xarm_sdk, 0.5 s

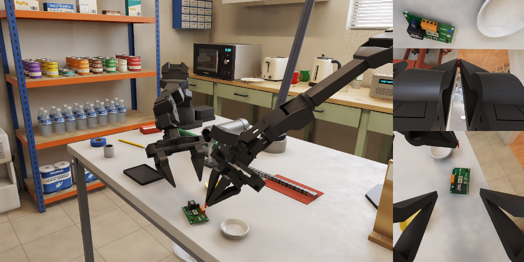R 488 89 915, 15 64 -75, 97 -25 -2, 66. L 510 194 915, 69 -18 -70, 19 98 -6, 3. Camera 915 603 1256, -63 -71 -31, -75 66 2
right.set_servo_cartesian([488.2, 89.0, 914.8, -178.5, -41.2, 74.4])
right.set_gripper_position(850)
left.set_servo_cartesian([509.8, 194.1, 914.6, -175.2, 45.5, 172.5])
left.set_gripper_position(39)

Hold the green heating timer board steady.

right.set_servo_cartesian([492.6, 94.3, 907.8, -179.1, -41.6, 74.7])
left.set_servo_cartesian([513.5, 194.3, 906.6, -178.0, 45.7, 167.4])
left.set_gripper_position(0)
